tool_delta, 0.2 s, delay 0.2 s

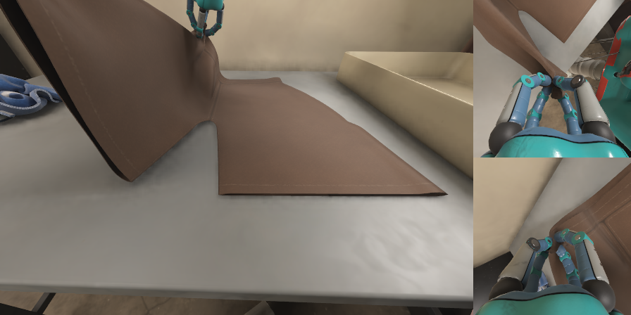R -94 39 579, -32 79 52, -14 50 -86, 3, tips 0 -3 123, 13 0 122, 0 14 121, -8 0 124. L -169 -51 170, 39 92 -3, 92 -39 -6, 2, tips 0 10 122, 11 0 121, 0 -6 123, -10 0 123. Base. Head -29 40. Camera 978, 0 64 76, 100 0 0

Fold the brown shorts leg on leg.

R458513509498496494497t500524480i469500476m500470478r536500468 L484486493500503493498t500478484i471500476m500532471r535500471 B502503475 E501500
